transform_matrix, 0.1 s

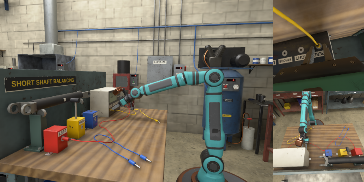R 805 -28 69, 82 2 -57, -2 100 0, 29. Base. Camera 356 1171 351, 22 -97 -11, -98 -22 2
matrix: -0.574 -0.018 0.819 0.805 -0.009 1.000 0.016 -0.028 -0.819 0.002 -0.574 0.069; gripper: 0.029
base: 0.000 0.000 0.000

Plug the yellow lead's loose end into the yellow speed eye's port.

matrix: -0.573 -0.075 0.816 0.781 -0.042 0.997 0.063 -0.028 -0.819 0.002 -0.574 0.090
